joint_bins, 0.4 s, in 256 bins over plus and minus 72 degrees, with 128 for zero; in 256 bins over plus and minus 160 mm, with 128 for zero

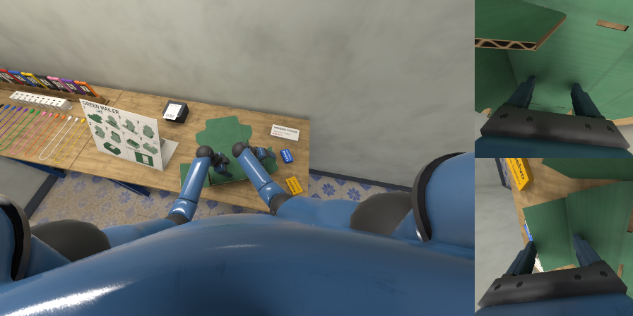R joints -24 12 68 -42 -95 20, 475 -203 43, 7 -70 -71, -7 71 -70, 73. L joints -17 5 81 23 -77 -71, 452 14 19, 4 -42 -91, 100 9 0, 72. Torso joints 774. Base. Camera 86 -4 880, 44 -4 -90, -8 -100 0

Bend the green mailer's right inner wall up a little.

128 128 127 128 128 128 181 128 128 128 128 128 128 195 128 128 128 128
